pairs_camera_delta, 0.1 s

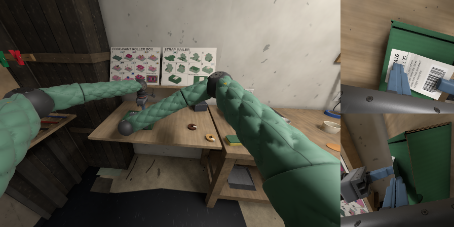R -213 23 805, 9 -25 96, -3 97 25, 0. L -204 -13 885, 0 86 52, -10 52 -85, 0. Base. Head -8 31. Camera 540, 0 -85 -52

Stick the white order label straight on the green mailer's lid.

R: position x=+0 y=+0 z=+0 rotation rx=-0.1 ry=+0.0 rz=+0.1 grip=+1 | L: position x=+0 y=+4 z=+3 rotation rx=-0.2 ry=+0.0 rz=+0.0 | base forward=+0 left=+0 turn_left=+0.0 | head pan=+0.1 tilt=+0.0
